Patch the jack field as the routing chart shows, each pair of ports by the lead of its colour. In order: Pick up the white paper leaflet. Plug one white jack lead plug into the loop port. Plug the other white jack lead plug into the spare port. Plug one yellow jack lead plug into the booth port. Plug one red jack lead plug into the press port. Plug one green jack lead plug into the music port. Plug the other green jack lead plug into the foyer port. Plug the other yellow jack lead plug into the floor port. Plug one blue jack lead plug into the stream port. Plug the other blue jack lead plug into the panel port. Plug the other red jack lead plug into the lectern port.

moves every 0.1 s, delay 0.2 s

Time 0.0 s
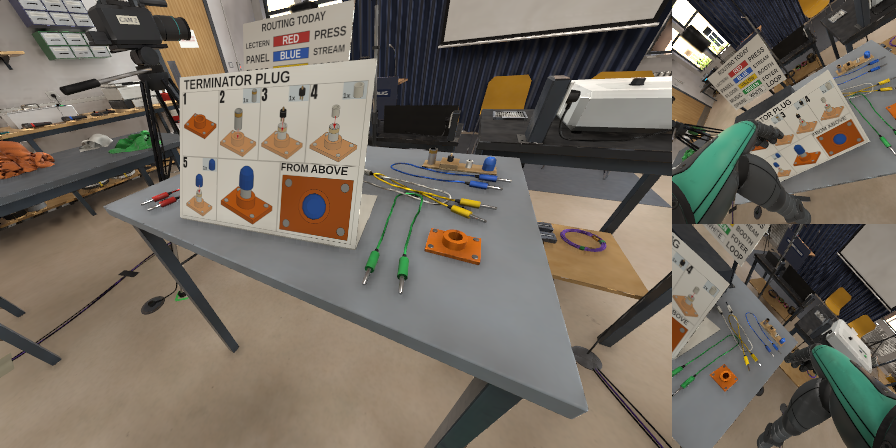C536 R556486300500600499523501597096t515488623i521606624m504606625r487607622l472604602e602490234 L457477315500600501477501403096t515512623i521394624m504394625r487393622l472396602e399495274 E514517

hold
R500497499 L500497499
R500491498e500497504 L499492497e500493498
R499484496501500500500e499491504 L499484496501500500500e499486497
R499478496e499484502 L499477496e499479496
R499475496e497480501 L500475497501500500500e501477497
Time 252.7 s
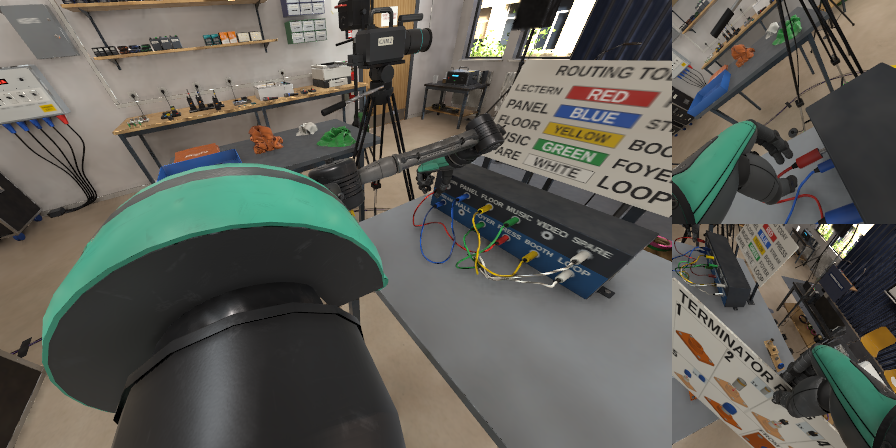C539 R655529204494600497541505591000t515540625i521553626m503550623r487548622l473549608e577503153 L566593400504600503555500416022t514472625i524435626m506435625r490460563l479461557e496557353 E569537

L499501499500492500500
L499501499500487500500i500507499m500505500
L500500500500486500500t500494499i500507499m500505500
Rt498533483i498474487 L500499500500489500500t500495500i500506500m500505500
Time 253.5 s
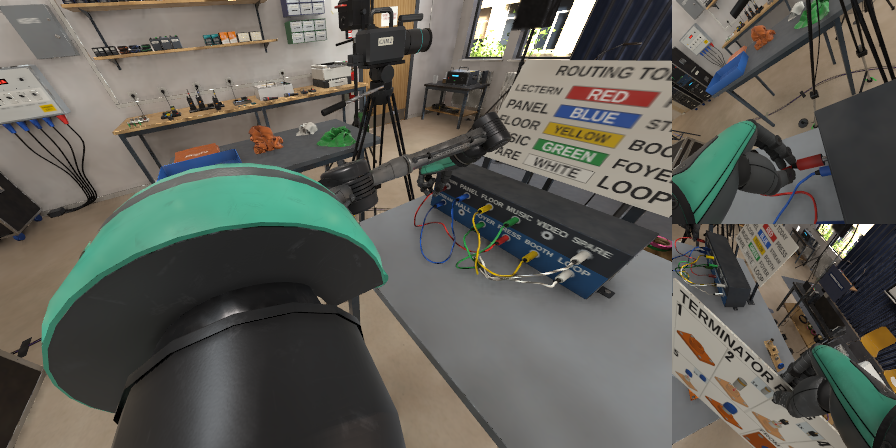C539 R655528204494600497541505591000t515540625i520553626m503550623r487548622l473549608e577503153 L566594400504600503571500429002t515462625i524446626m506444626r490460566l479461559e502557351 E569537

L508499503t500495499m500508499
L510499504t501492497i499506498m500505497r500500499
L512500505t502484494i498510497m499508495r500500497l500499498
L512501505t503476491i497514495m499510493l501500497
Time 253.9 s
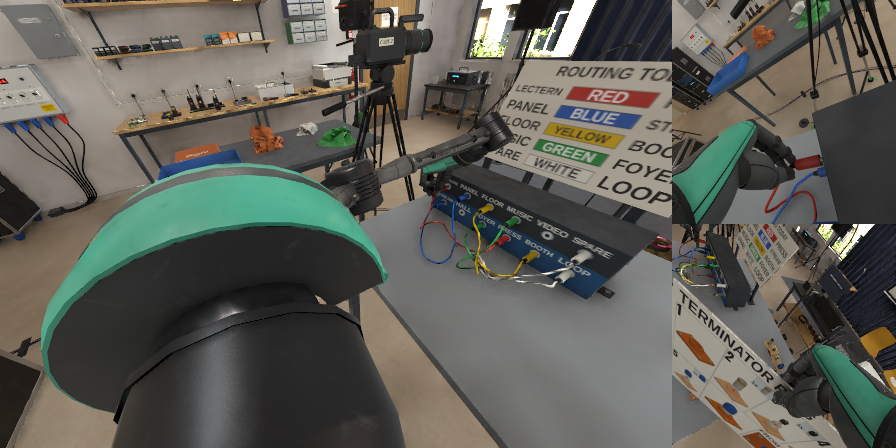C539 R655528204494600497541505591000t515540625i520553626m503551623r487548622l473549608e577503153 L568593401503600503571500429000t514461626i525445626m506448627r490460566l479461559e506557350 E569537

L514500506t504475491i496514495m499511494r500500497l501500497
L512501505r500500497l501500497
Lr500500497
Lt504477490i496515494r500500497l500500498
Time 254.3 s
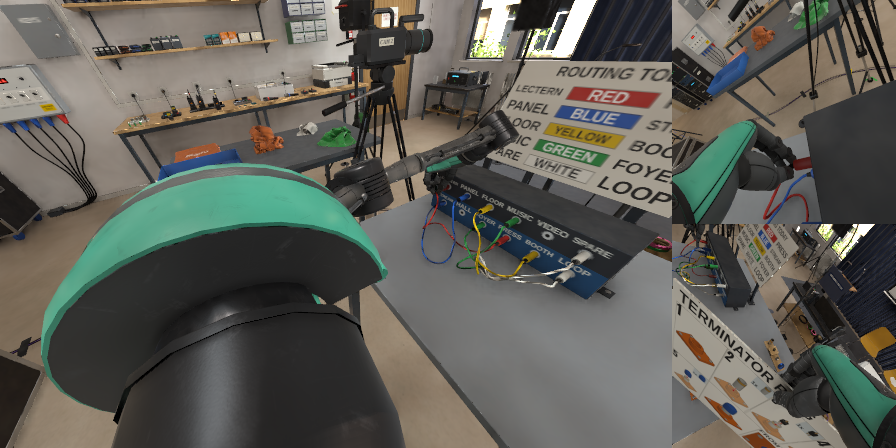C539 R655528204494600497541505591000t515540625i520553626m503551623r487548622l473549608e577503153 L571593402503600503571500430000t513459625i525445627m505448626r490460562l479461556e510556349 E569537

Lr500500497l500500498
Ll500499498
Ll500500498
L502500501t504485494i498509496m500505496r499500500l500500501
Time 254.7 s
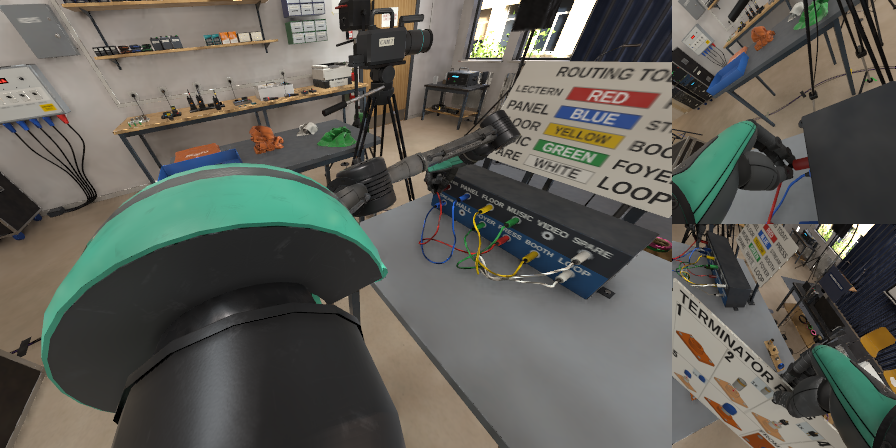C539 R655528204494600497541505591000t515540625i520553626m503551623r487548622l473549608e578503153 L571593402503600503571500430000t512459625i524445627m505448626r491460559l479460553e510556349 E569537

L498499499t503501498i500495500m501493499r499500503l500500503
L497499499t502516500i499493499m501484500r500501504l499499505
L497500499t502518500i500487500m501483500r500501504l500500505
Li500489499m501487500r500500502l501501504
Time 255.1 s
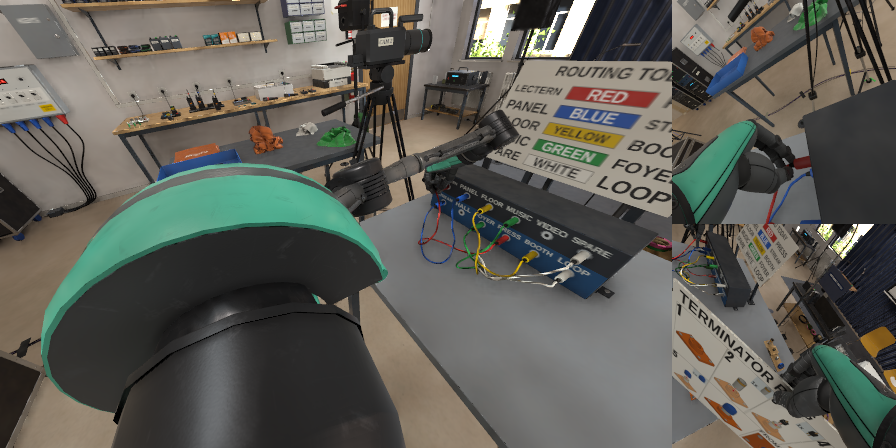C539 R655528204494600497541505591000t515540625i520553626m503551623r487548622l473549608e577503153 L569593401504600503571500429006t515462624i524441626m506441625r490460561l478460556e507556349 E569537

Lt500505500m500495500r500500502
Li500498499m500500501r500500502
Lm500501500
Lm500501500r500499501
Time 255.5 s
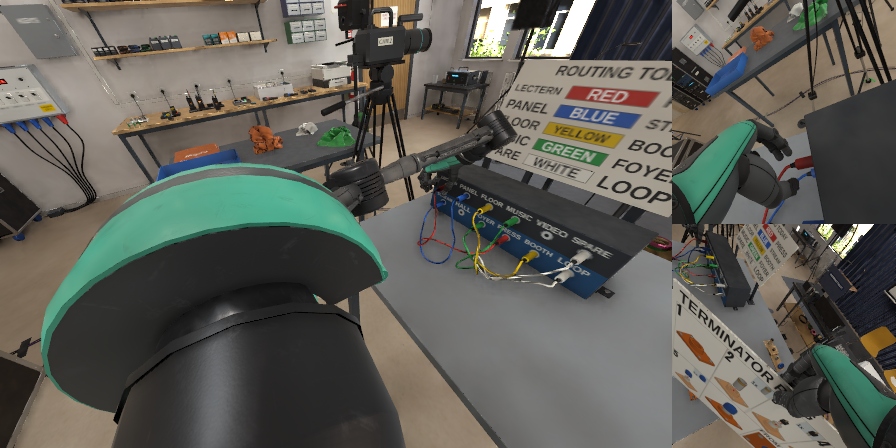C539 R655528204494600497541505591000t515540625i520553626m503551623r487548622l473549608e577503153 L569593401504600503571500429031t515476625i524431625m506429625r490461564l479461559e506556349 E569537

R498498502 L498496500498500498500r500499501
R495497507 L496488499494501493500e488494506
R492496514 L492479497491504489500e477492510
R488494520 L489471493491512486500e464491514
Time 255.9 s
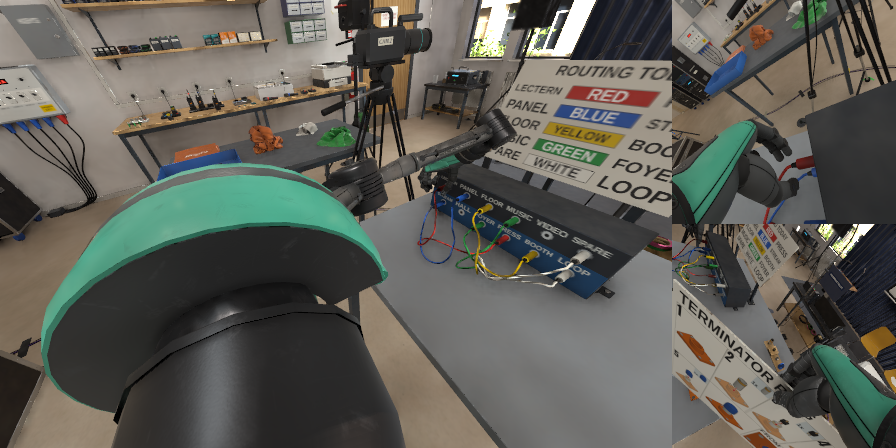C539 R655528206493600497541505591000t515540625i520553626m503551623r487548622l473549608e576502153 L568592401507600500570495429030t515476625i524431625m506430625r490460566l479461560e504556350 E569537

R486494525500501500500 L487469487496520488500e453494513
R485495527 L486470480504526491500
R486500526 L488474475512527495500
R489507520 L490479475517524498500
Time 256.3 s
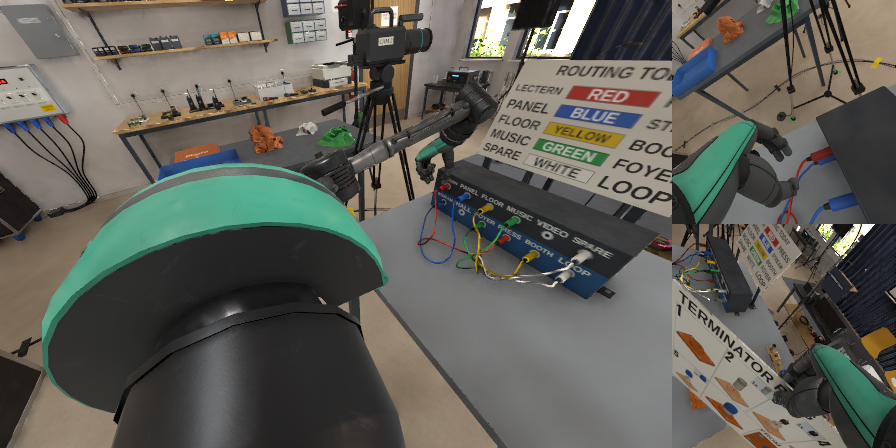C539 R650527215493600497542506591000t515540625i520553626m503550623r487548622l473549608e576500153 L565580396522597492549482415030t515476625i524431625m506430625r490460566l479461560e487553355 E569537

R493511512 L492483477519518500500
R497513505 L493486480519513500500
R499510501 L494489483517508500500
R500505500 L495491487514504500500
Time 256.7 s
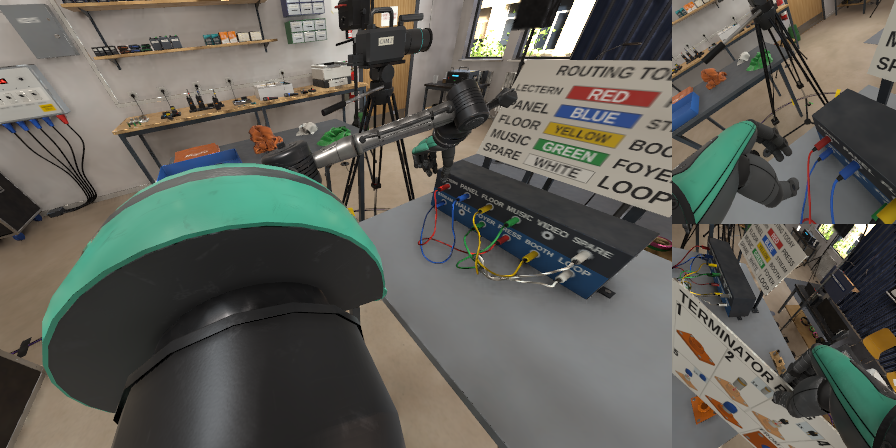C539 R647531221493600497542506591000t515540625i520553626m503551623r487548622l473549608e575500153 L561572387524597511524505403030t515476625i524431625m506430625r490460566l479461560e472547357 E569537

L497493492509502500500
Rt497533483i498474486m502491495r501497498 L498496496504501500500
L499499499
hold
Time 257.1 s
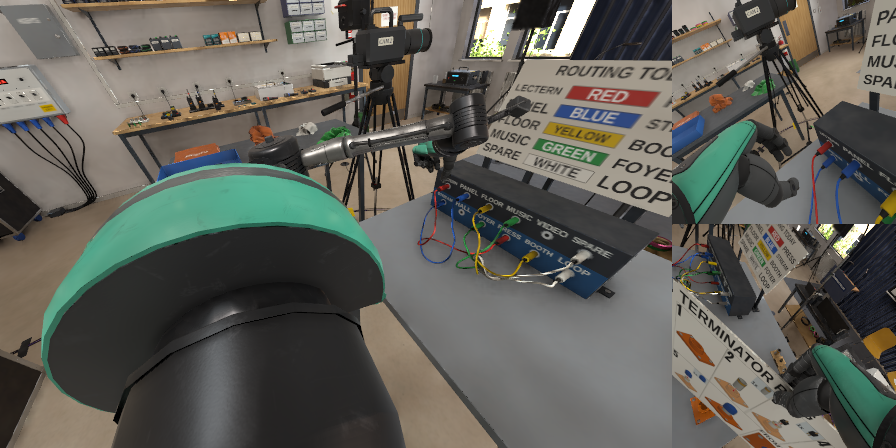C539 R647533221493600497542505590000t515540625i521553626m503550623r487548622l473549608e575501152 L560569384525594524520519404030t515476625i524431625m506430625r490460566l479461560e469545356 E569537

R499499500r502495498
hold
B499502500
B498506499
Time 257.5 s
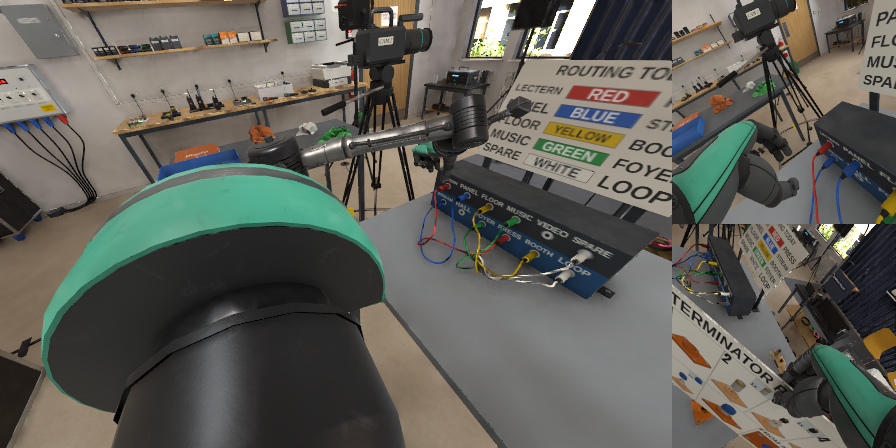C539 R647533221493600497542505591000t514540625i521552626m503551623r488549622l473549608e575501152 L560569384524594524520519404030t515476625i524431625m506430625r490460566l479461560e469545356 E569537

B496511497
B494517496
B491522495
B490526494
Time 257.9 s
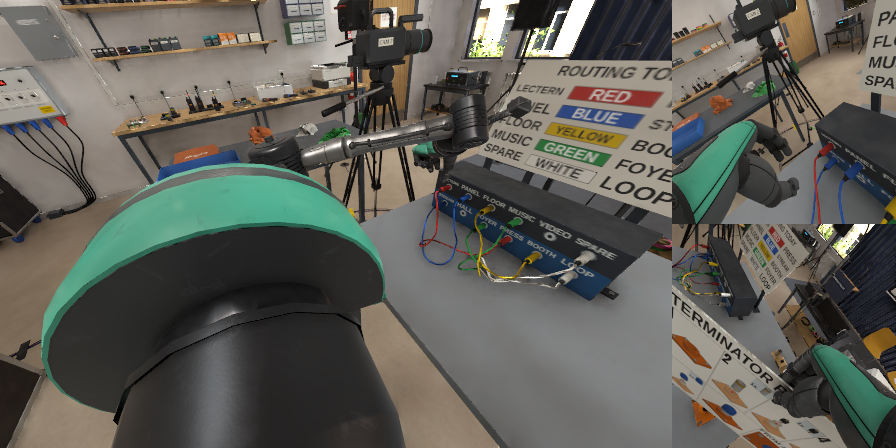C539 R647533221493600497542505591000t514540625i521552626m503550623r488549622l473549608e575501152 L560569384524594524520519404030t515476625i524431625m506430625r490460566l479461560e468545357 E569537

L498500501500500500500 B488530493
B487535492
B485539491
B484542491
